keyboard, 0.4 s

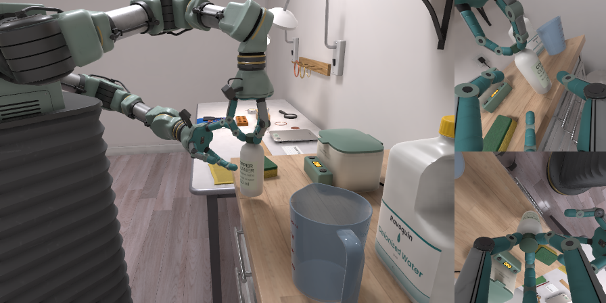R 49 225 704, 0 100 0, -43 0 90, 23, tips 0 -22 145, 16 8 144, -16 8 144. L -8 290 767, 74 17 -65, -66 0 -75, 97, tips 0 57 146, 49 -28 147, -49 -28 147. Camera 394, -1 35 94, 100 3 0

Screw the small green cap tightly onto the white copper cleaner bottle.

R> a16 w7 q6 x15 L> r1
